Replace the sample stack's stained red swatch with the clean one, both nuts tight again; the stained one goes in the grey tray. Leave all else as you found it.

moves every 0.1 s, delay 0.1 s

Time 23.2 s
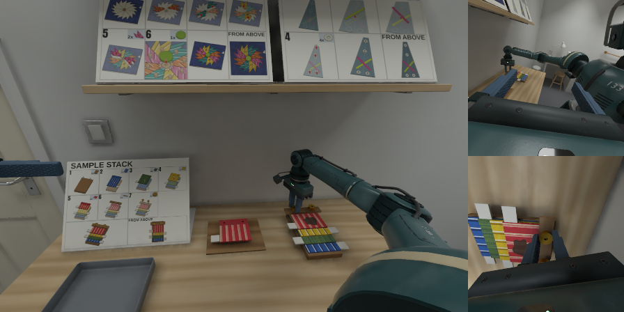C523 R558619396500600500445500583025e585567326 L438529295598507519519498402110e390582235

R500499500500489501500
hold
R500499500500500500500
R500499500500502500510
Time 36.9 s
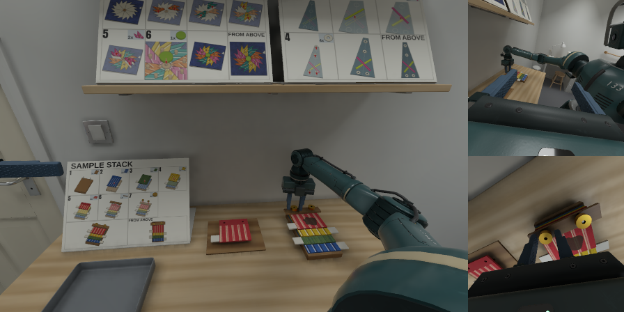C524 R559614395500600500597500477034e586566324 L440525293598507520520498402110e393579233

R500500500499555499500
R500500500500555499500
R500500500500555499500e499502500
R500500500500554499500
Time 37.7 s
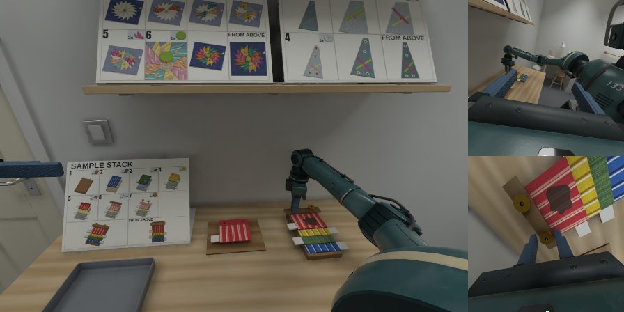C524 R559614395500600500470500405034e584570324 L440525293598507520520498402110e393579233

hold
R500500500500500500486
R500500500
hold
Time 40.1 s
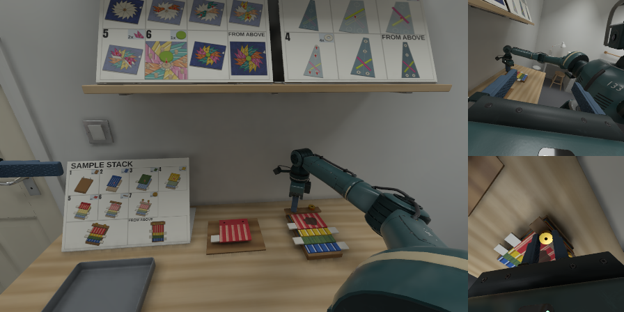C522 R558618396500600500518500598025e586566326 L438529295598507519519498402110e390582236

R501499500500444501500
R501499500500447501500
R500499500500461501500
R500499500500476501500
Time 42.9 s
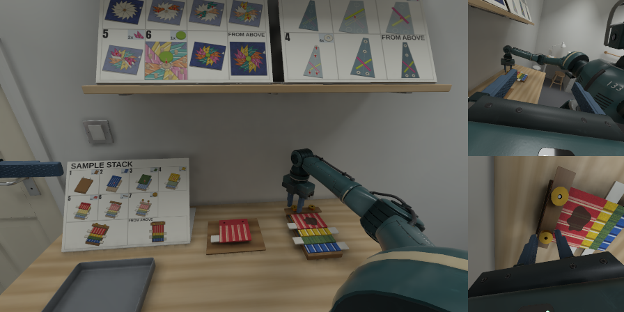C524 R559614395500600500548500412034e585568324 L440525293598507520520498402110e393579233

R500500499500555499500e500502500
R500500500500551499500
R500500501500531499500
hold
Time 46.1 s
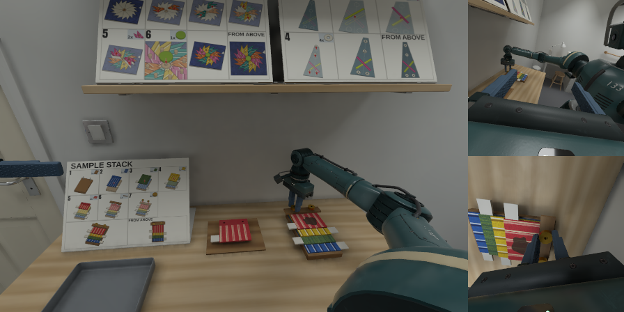C523 R557618396500600500442500582025e586565326 L438529295598507519519498402110e390582235

R500499500500488500500
hold
hold
R500499500500508500510
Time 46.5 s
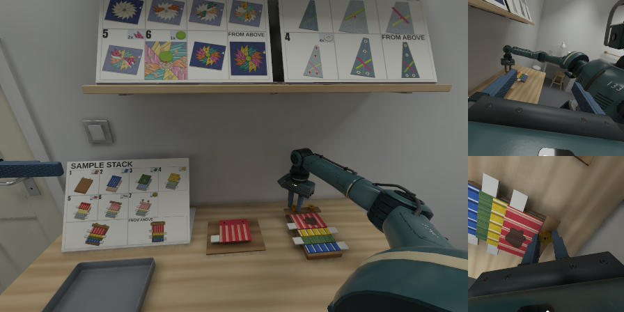C524 R559614395500600500430500571025e588561325 L440525293598507520520498402110e393579233

R500499500500518500509
R500500499500533500500
R500501499500548499500
R501501500499554499500
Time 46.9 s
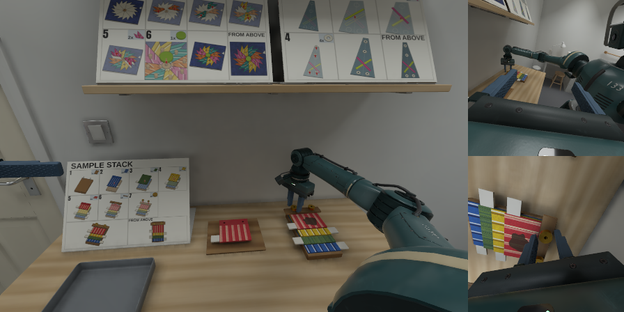C524 R559614395500600500461500592034e588562325 L440525293598507520520498402110e393579233

R500500500499555499500
R500500500500555499500
R500500500500555499500
R500500500500555499500
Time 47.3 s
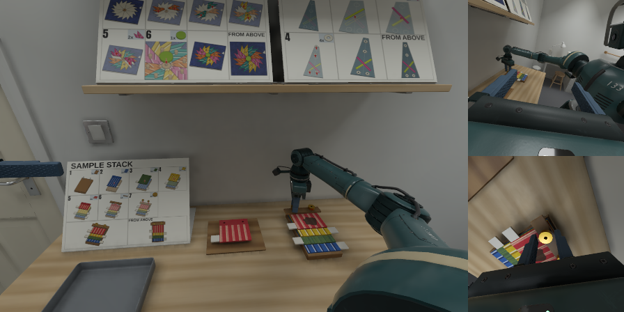C524 R559614395500600500542500591034e587564325 L440525293598507520520498402110e393579233

R500500500500555499500
R500501500500556499500e500500500
R500501499499555499500
R500500500499555499500
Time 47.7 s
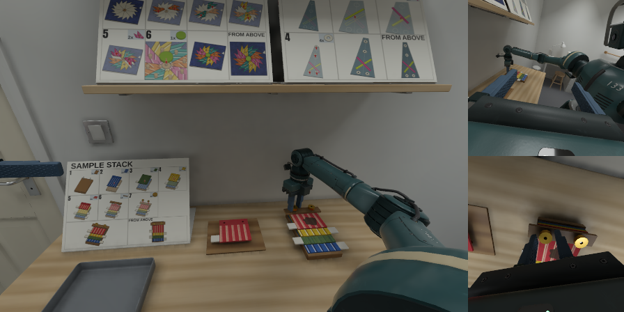C524 R559614395500600500592500539034e587564324 L440525293598507520520498402110e393579233

R500500500500555499500
R501500500500555499500
R500500500500556499500
R499500500500556499500
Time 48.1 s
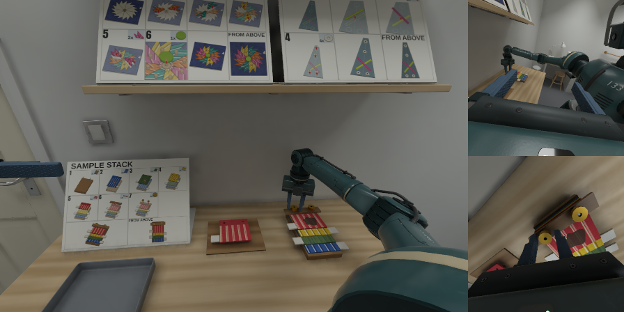C524 R559614395500600500591500458034e586566324 L440525293598507520520498402110e393579233

R500500500500554499500
R500500499500554499500
R500500499499555499500e499502500
R500500500499556499500
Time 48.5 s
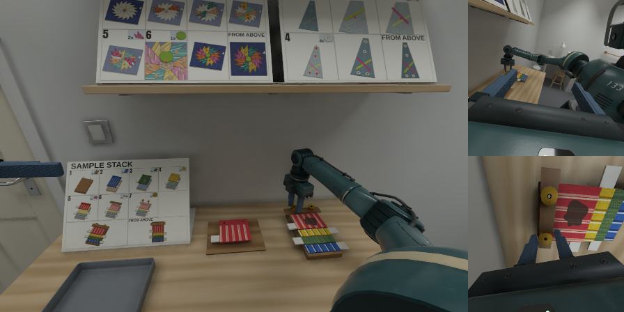C524 R559614395500600500519500402034e585568324 L440525293598507520520498402110e393579233

R500500501500551499500
R500501500500531499500
R500500500500511499500
hold
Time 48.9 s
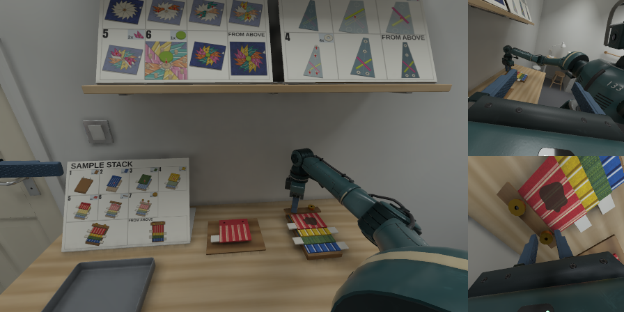C523 R558618396500600500460500408034e582573325 L438529295598507519519498402110e390582236

R500500500500500500486
hold
hold
hold
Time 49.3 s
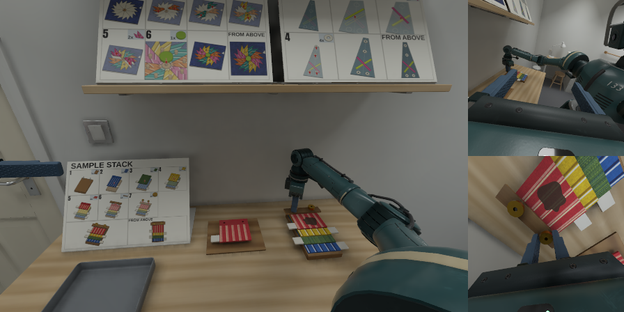C524 R559614395500600500460500409025e584569324 L440525293598507520520498402110e393579233

R500500500500496500500
R500500500500476501494
R500499500500456501500
R500499500500447501500
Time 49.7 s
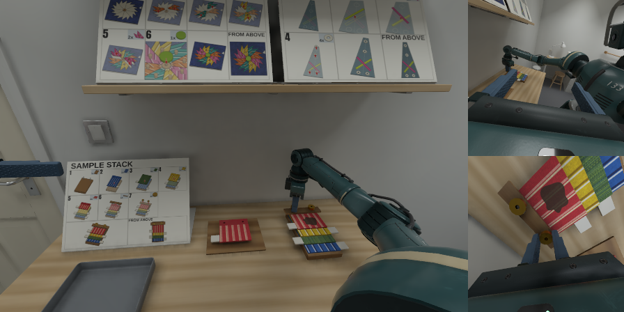C524 R559614395500600500483500401025e584569324 L440525293598507520520498402110e393579233

R500499500500445501500
R500499500500445502500
R500499499500445502500
R500499499500445501500
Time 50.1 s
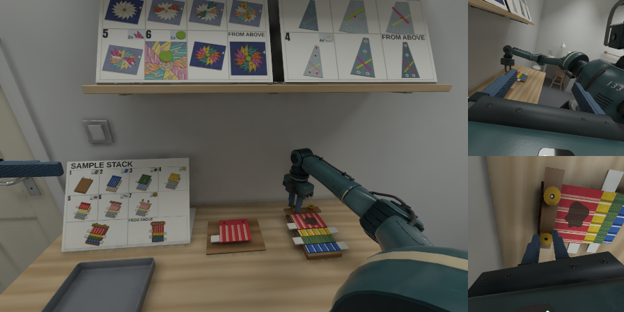C523 R558618396500600500561500421025e584571325 L438529295598507519519498402110e390582235

R500499499500445501500e503493501
R501499500500445501500
R501499500500445501500
R501499500500445501500
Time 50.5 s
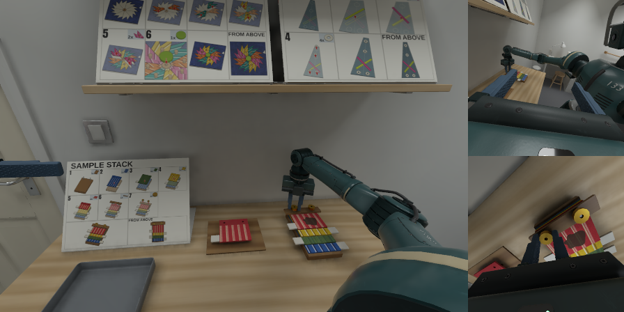C524 R559614395500600500598500483025e586565324 L440525293598507520520498402110e393579233

R501499500500445501500
R501500500500445501500
R501500500500445501500
R501500500500445501500
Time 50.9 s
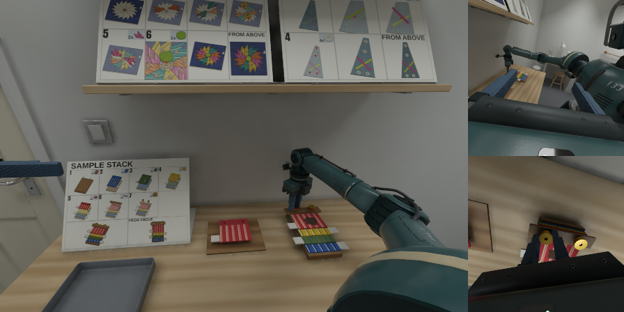C524 R559614395500600500572500570025e587564325 L440525293598507520520498402110e393579233

R501500500500445501500
R501500500500445501500
R501500500499445501500
R501499500499445501500
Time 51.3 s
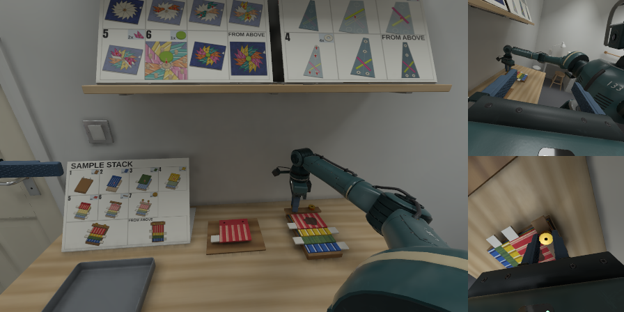C524 R559614395500600501496499600025e587563325 L440525293598507520520498402110e393579233

R500499500500448501500e502493501
R500499500500461501500
R500499500500475501500
R500499500500480500500
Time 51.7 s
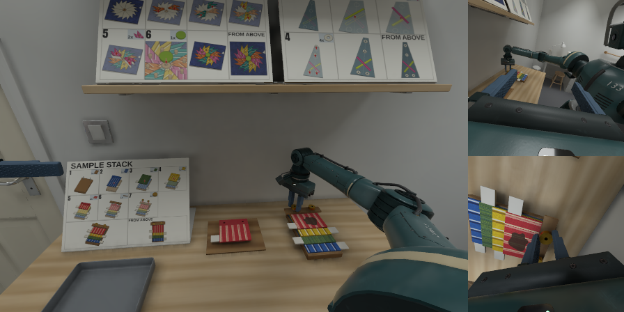C523 R558617396500600500438500579025e586565326 L438529295598507519519498402110e390582236

R500498500501483500500
R499496500500490500500
R499494500
R500495500
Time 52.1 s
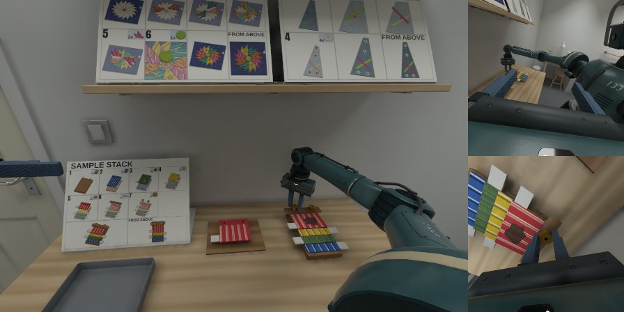C523 R558616396500600500421500561025e586564326 L438529295598507519519498402110e390582236

hold
hold
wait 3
R500501500
hold
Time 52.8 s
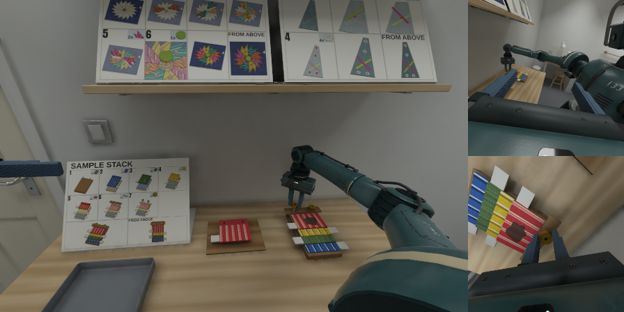C523 R558615396500600500421500561025e586564326 L438529295598507519519498402110e390582236

hold
hold
R499497500500505500500
R498493500500511500500
R495490499500519500500
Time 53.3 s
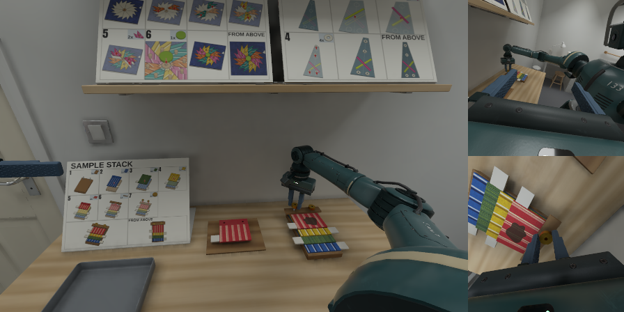C523 R557615396500600500425500566025e586564326 L438529295598507519519498402110e390582236

R490490498500527499500
R483494497500534499500
R476498496500538499500
R473500494500539499500
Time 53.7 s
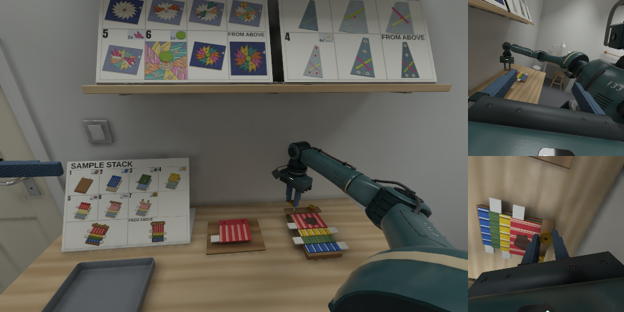C522 R552611395500600500460500592025e584565327 L438529295598507519519498402110e390582236

R472500494500540499500
R474502495499540500500
R477505496499540500500
R484512497500540499500
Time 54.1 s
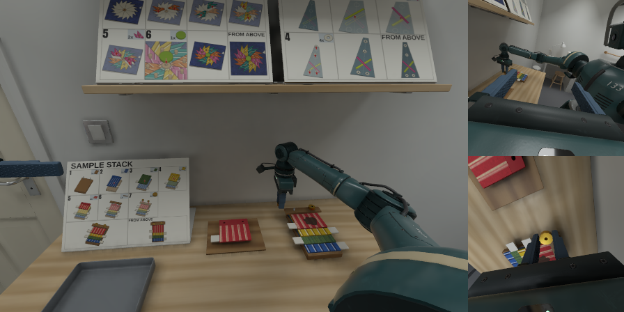C522 R540612393500600500519500598025e579569329 L438529295598507519519498402110e390582236

R489518497500541499500
R495523498500540499500
R499526500500539499500
R500526500500538499500
